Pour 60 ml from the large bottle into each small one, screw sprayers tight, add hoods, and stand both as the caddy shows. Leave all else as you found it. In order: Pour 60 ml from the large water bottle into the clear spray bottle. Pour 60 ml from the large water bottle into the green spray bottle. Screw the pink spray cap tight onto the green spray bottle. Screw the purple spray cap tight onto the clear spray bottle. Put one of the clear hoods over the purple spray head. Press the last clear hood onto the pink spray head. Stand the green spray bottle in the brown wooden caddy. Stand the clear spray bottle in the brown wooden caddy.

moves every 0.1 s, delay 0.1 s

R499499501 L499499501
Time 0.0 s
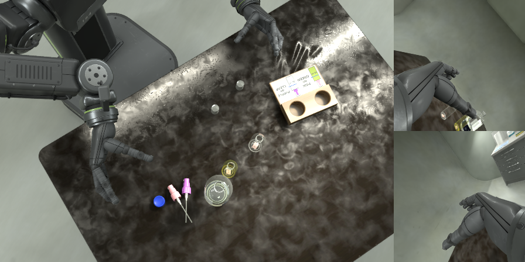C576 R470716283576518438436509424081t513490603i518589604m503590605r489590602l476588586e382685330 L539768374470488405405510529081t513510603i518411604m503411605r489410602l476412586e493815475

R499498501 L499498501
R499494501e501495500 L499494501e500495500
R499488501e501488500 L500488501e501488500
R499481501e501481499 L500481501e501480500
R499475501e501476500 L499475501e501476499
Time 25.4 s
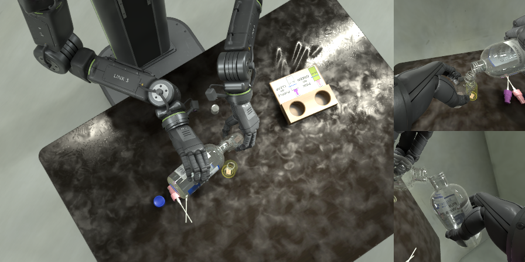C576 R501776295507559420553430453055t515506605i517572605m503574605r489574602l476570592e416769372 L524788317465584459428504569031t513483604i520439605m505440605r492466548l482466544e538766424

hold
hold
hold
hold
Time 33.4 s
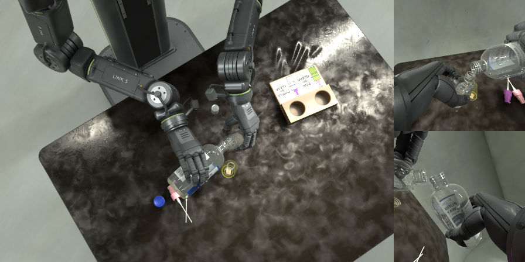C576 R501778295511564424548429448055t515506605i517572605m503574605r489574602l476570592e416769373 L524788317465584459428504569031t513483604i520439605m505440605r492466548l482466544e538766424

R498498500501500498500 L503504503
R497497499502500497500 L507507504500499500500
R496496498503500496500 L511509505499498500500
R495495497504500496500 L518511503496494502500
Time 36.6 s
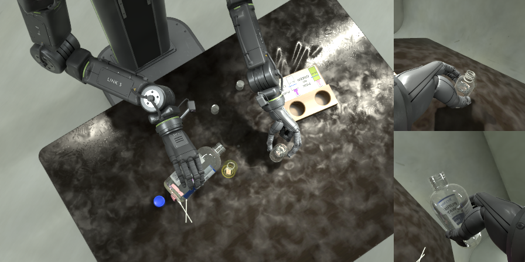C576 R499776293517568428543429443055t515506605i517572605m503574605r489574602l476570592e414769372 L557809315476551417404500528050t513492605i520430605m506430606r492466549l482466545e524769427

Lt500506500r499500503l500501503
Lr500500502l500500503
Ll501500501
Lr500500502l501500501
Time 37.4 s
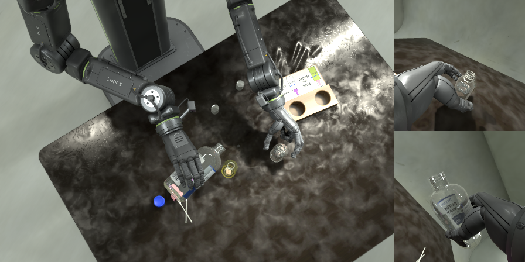C576 R499776293517568428543429443055t515506605i517572605m503574605r489574602l476570592e414769372 L557808315476551417404500528062t513498605i520424605m506424606r492466555l482467549e524769427

L502496510r500500501
L505492520
L507486532
L498483539499501500500
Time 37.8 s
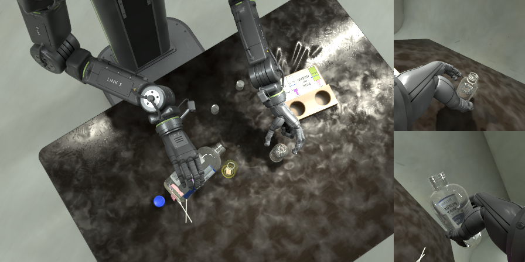C576 R499776293517568428543429443055t515506605i517572605m503574605r489574602l476570592e414769372 L559806320476551417404500528062t513498605i520424605m506424606r492466556l482467550e526769433

L481484542498503501500
L462489535497504501500e482498542
L450494525496505501500
L446498508496505501500
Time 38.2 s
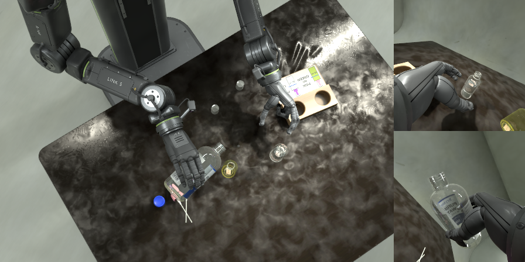C576 R499776293517567428543429444055t515506605i517572605m503574605r489574602l476570592e414768372 L550802332473548417405500531062t513498605i520424605m506424606r492466556l482467550e523769447

L450501488496505501500
L457502470496505501500
L464503456497505502500
L470503455497504502500e490502459
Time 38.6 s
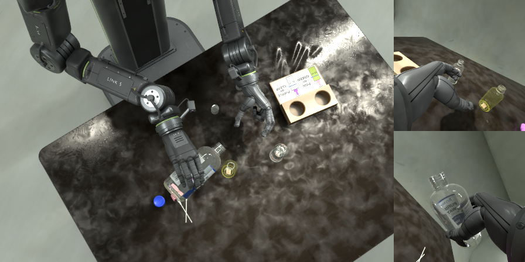C576 R499776293517568428543429443055t515506605i517572605m503574605r489574602l476570592e414768372 L533803323467544417407500537062t513498605i520424605m506424606r492466556l482467550e512770442

L477502461498503501500e496501464
L485500474e500500476
L492499487499501500500e501500487
L497499496e502500495
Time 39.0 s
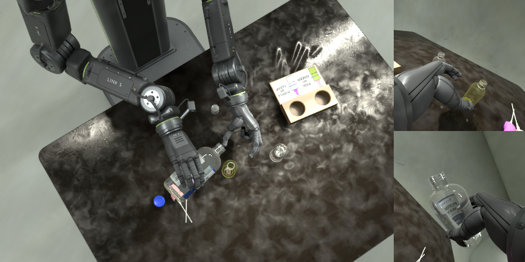C576 R499776293517568428543429443055t515506605i517572605m503574605r489574602l476570592e414769372 L528803314465542416408500539062t513498605i520424605m506424606r492466556l482467550e511770432

Le501500499
hold
hold
hold
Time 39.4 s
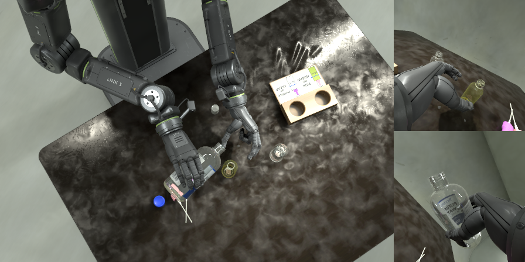C576 R499776293517568428543429443055t515506605i517572605m503574605r489574602l476570592e414769372 L528803314465542416408500539062t513498605i520424605m506424606r492466556l482467550e511770432

Le514501502
Le525501503
Le535500503
Le540498501
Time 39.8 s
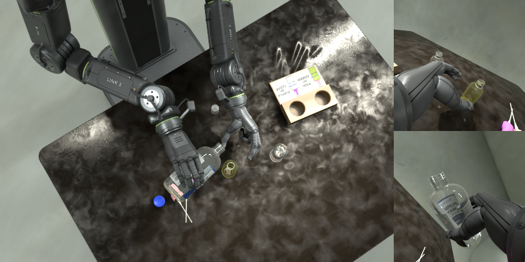C576 R499776293517568428543429443055t515506605i517572605m503574605r489574602l476570592e414769372 L528803314465542416408500539062t513498605i520424605m506424606r492466556l482467550e517770432

L499502498t500496500i500505500m499505500e536497496
L496505492e522497489
L494508485t500496500i500505500m500505500
L491510480t500496500i500505500m500505500
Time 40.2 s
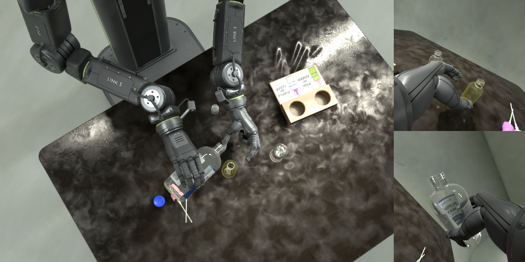C576 R499776293517568428543429443055t515506605i517572605m503574605r489574602l476570592e414769372 L527805312465542416408500539054t513495605i520428605m505428606r492466556l482467550e525769429

L490510479t500496500i500505500m500505500
L491509481t500496500i500505500m500505500
L493506487t500496500i500505500m500505500
L496503493t500496500i500505500m500506500
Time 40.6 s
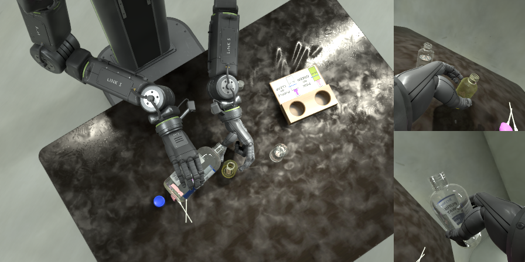C576 R499776293517568428543429443055t515506605i517572605m503574605r489574602l476570592e414769372 L524808305465542416408500539044t513490605i520434605m505434606r492466556l482467550e520769422

Lt500496500i500505500m500506500
Lt500496500i500505500m500506500
Lt500496500i500505500m500506500
Lt500500499i500505500m500501500
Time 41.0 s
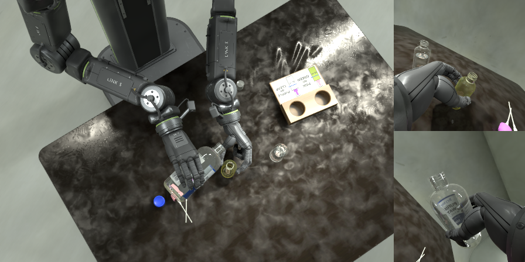C576 R499776293517568428543429443055t515506605i517572605m503574605r489574602l476570592e414769372 L524808304465542416408500539035t513488605i520439605m505440606r492466556l482467550e520769421

Lt500493499i499502499m500503498r500500499
Lt501485498i499504499m500505498r500500497l500500498
L500497501t501479496i499507498m500508497
L500492501t501481496l501500498
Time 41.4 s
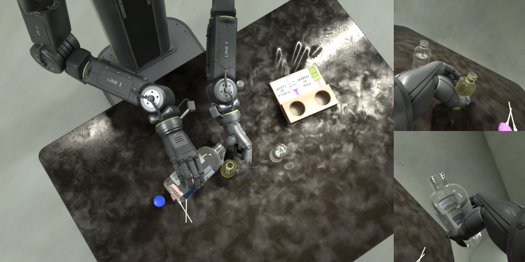C576 R499776293517568428543429443055t515506605i517572605m503574605r489574602l476570592e414769372 L524808304465542416408500539032t513485604i520440605m505441605r492466553l482467548e520769421

L500485501501501499500t501481496i499510498m500510497r500500498l501499498
L500479503502502498500t501482496r500500498
L501476506505505496500r500500498l500500498
L502476509508508494500m499510497r500500498l500500498
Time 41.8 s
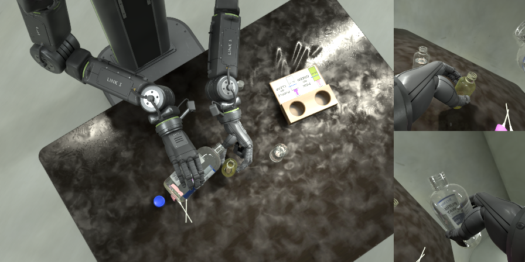C576 R499776293517568428543429443055t515506605i517572605m503574605r489574602l476570592e414769372 L524803305464545418409501540031t513485604i520441605m506442605r492466551l482466546e525769423

L502477512511511491500
L501479515514512490500r500500498l500500498
L500479516515513489500
L499480516515514489500
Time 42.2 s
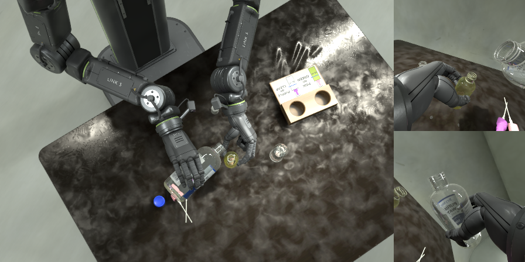C576 R499776293517568428543429443055t515506605i517572605m503574605r489574602l476570592e414769372 L525796309461560430414504552031t513485604i520441605m505442605r492466549l482466544e541765425

L499480516515514489500r500499499l500499499
L498481516514513489500
L498483514513512490500
L498487511510509492500
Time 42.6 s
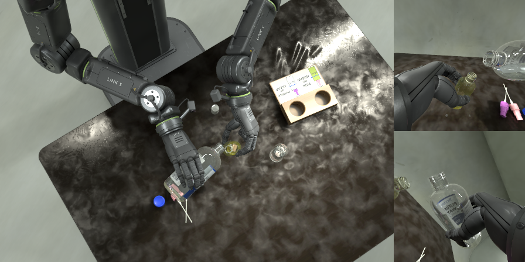C576 R499776293517568428543429443055t515506605i517572605m503574605r489574602l476570592e414769372 L524790315460575447424505564031t513485604i520441605m505442605r492465548l482465543e553760423

L499491507507506495500m500509497r499499499
hold
L500497502
hold
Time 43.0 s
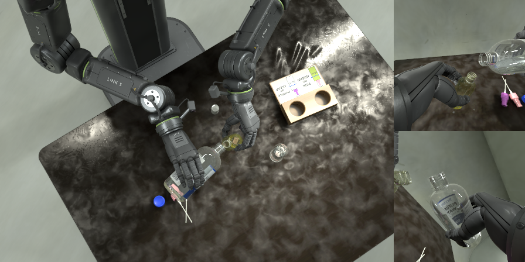C576 R499776293517568428543429443055t515506605i517572605m503574605r489574602l476570592e414769372 L524788317461580454427504569031t513485604i520441605m505442605r491465547l482465543e556757422

hold
hold
R500499502499500501500 L500499500500501499500
R500499502498500502500
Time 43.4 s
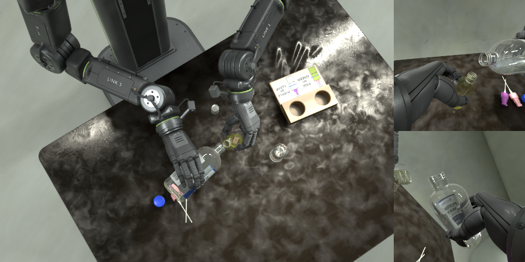C576 R499776293517567428543429444055t515506605i517572605m503574605r489574602l476570592e414769372 L524788317461580454428504569031t513485604i520441605m505442605r491465547l482465543e556757422

R501499502497501503500 L500499500501501498500
R501499503497501504500e502500497
R502499503496501505500 L500498500501500498500
R502499503495500506500
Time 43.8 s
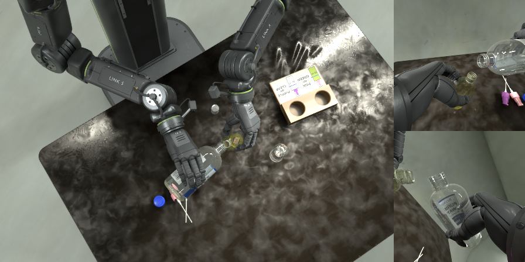C576 R499776293513566426545429446055t515506605i517572605m503574605r489574602l476570592e415769372 L524788316462581455428505569031t513485604i520441605m505442605r491465547l482465543e557757421

R502499503495500505500
R502499503495500505500 L500499501500500499500
R502499503496501504500
hold
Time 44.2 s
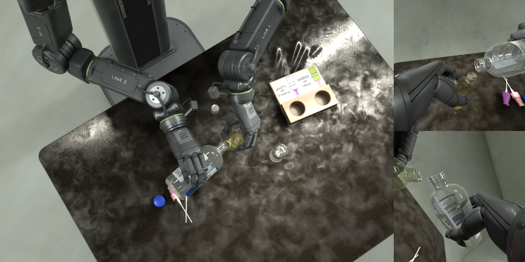C576 R500776294509562422549429449055t515506605i517572605m503574605r489574602l476570592e415769372 L524788316463581455428506569031t513485604i520441605m505442605r491465547l482465543e557757421

hold
R500499501499500501500
hold
hold
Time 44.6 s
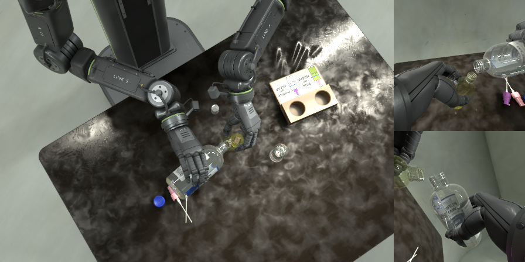C576 R500776294508561421550429450055t515506605i517572605m503574605r489574602l476570592e416769372 L525788316463582455428506569031t513485604i520441605m505442605r491465547l482465543e557757421

hold
hold
hold
hold
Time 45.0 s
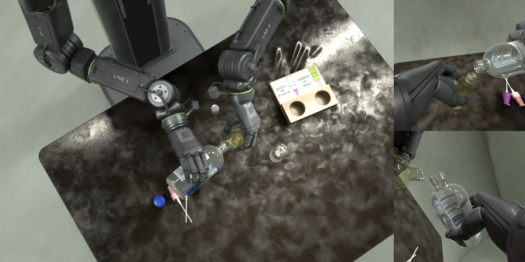C576 R500776294508561421550429450055t515506605i517572605m503574605r489574602l476570592e416769372 L525788316463582455428506569031t513485604i520441605m505442605r491465547l482465543e557757421

hold
hold
hold
R499499502
